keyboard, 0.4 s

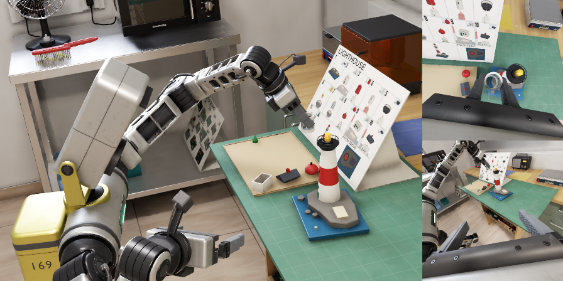R -74 648 893, 39 42 82, 91 -5 -41, 110. L 172 695 1419, 57 82 4, 8 0 -100, 33. Base. Camera 927, -5 46 89, 99 10 0

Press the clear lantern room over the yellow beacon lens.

L> d20 r21 s40 e4 x10
